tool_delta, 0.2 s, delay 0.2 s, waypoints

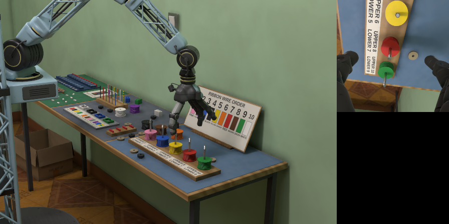R 83 664 1885, 1 100 -1, 73 0 68, 124, tips 0 -76 176, 30 119 162, 0 71 178, -30 125 157. Base. Camera 821, 0 31 95, 100 -1 0

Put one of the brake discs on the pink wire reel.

R568513510500500500474t500511500i500505495m500483500r500501500
